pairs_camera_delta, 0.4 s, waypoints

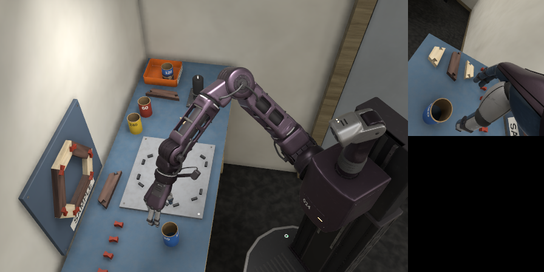R -122 227 1088, 1 64 77, -49 67 -55, 69, tips 13 -2 105, 20 80 106, 5 80 106, -8 34 55, -18 33 50. Base. Camera 1165, 0 -64 -77

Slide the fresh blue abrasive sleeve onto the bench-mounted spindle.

position x=+14 y=+70 z=+84 grip=-1 thumb thumb_x=+0 thumb_y=+0 thumb_z=+0 index index_x=+0 index_y=+0 index_z=+0 middle middle_x=+0 middle_y=+0 middle_z=+0 ring ring_x=+0 ring_y=+0 ring_z=+0 little little_x=+0 little_y=+0 little_z=+0 | base forward=+0 left=+0 turn_left=+0.0
